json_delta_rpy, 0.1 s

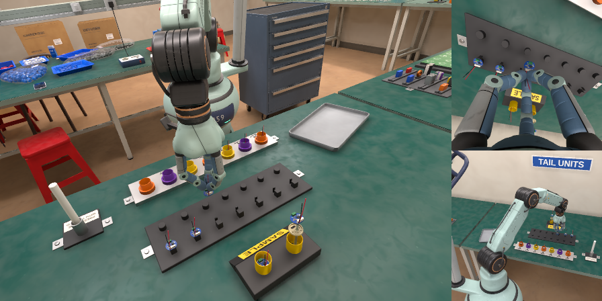R 495 -294 96, 2 0 -100, 22 98 0, 1, tips 0 -9 146, 6 4 147, -8 4 147. Base. Camera 853 -441 439, -72 40 -57, 54 84 -9

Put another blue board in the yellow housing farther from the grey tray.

{"arm": {"position": {"x": -22.4, "y": 4.7, "z": -0.7}, "rotation": {"roll": 0.0, "pitch": -0.4, "yaw": 0.2}, "grip": 0.00}}
